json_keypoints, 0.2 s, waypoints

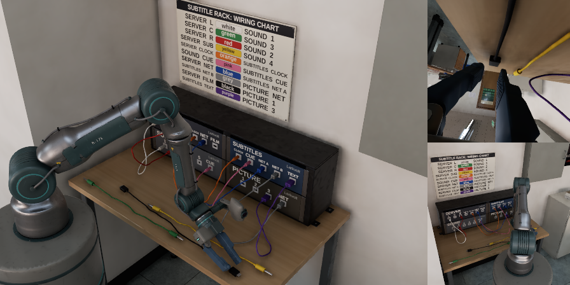R 300 -513 39, -23 -79 -56, 94 -33 9, 30. Base. Camera -738 -980 1170, 76 40 -52, 46 -89 -1
{"arm": {"points": [327.9, -417.6, 106.1, 276.9, -504.6, 36.5, 323.7, -521.3, 40.9]}, "base": [0.0, 0.0, 0.000]}

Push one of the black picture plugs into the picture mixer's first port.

{"arm": {"points": [327.6, -415.6, 87.1, 276.1, -504.0, 19.7, 322.9, -520.7, 24.2]}}
